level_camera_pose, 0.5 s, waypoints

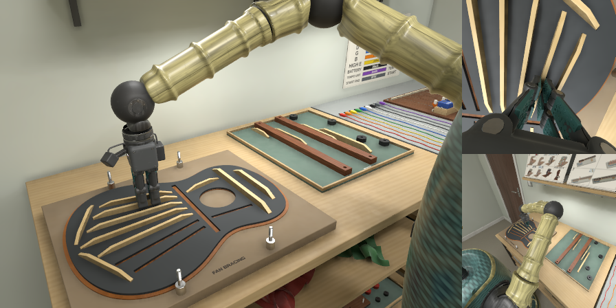R -204 449 684, 0 100 0, -41 0 91, 6. Base. Camera 501, -1 45 90, 100 2 0
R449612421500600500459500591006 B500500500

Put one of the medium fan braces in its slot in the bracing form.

R449613421500600500459500591016
